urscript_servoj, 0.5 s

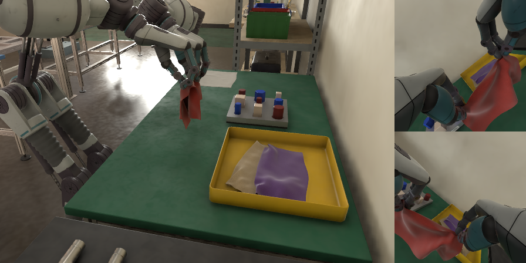R joints 122 76 -107 137 -140 57 -113, 611 -261 1028, 21 1 -98, 96 17 20, 0, tips 21 67 148, 32 80 154, 6 67 151. L joints 90 27 -79 127 23 -97 77, 610 -81 991, 21 -2 -98, -96 17 -21, 0, tips 21 -47 154, 30 -64 155, 6 -60 154. Torso joints 470. Base. Camera 840 -1034 1303, -20 86 -47, 97 23 0
servoj([2.1288, 1.3260, -1.8615, 2.3853, -2.4507, 0.9993, -1.9744]) # right
rq_move(255) # right
set_thumb([0.021, 0.067, 0.148]) # right
set_index([0.032, 0.080, 0.154]) # right
set_middle([0.006, 0.067, 0.151]) # right
servoj([1.5645, 0.4703, -1.3723, 2.2229, 0.3987, -1.6853, 1.3513]) # left
rq_move(255) # left
set_thumb([0.021, -0.047, 0.154]) # left
set_index([0.030, -0.064, 0.155]) # left
set_middle([0.006, -0.060, 0.154]) # left
set_torso([0.470])
set_base([0.000, 0.000, 0.0000])

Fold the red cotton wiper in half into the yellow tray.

servoj([2.1267, 1.3289, -1.8626, 2.3834, -2.4522, 0.9956, -1.9763]) # right
set_thumb([0.026, 0.089, 0.135]) # right
set_index([0.030, 0.059, 0.146]) # right
set_middle([0.007, 0.064, 0.149]) # right
servoj([1.5760, 0.4683, -1.3781, 2.2215, 0.4077, -1.6860, 1.3420]) # left
set_thumb([0.024, -0.075, 0.144]) # left
set_index([0.029, -0.045, 0.148]) # left
set_middle([0.006, -0.052, 0.151]) # left
